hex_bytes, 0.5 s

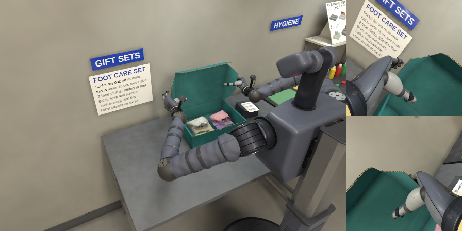R 320 719 1364, -84 7 53, 53 0 85, 96, tips 16 -13 123, 20 98 126, 4 106 125, -13 107 122, -28 105 102. L -8 727 1210, 40 16 90, 89 17 -42, 96, tips 15 12 123, 21 -106 124, 4 -106 125, -13 -107 122, -28 -101 104. Base. Camera 1809, -2 58 81, 100 3 0

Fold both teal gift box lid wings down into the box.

80080080080080080000C80080080080B7F68028008008008008008008008008007D87C9887800800800000800800800800800800800800800800800800800800800800800800
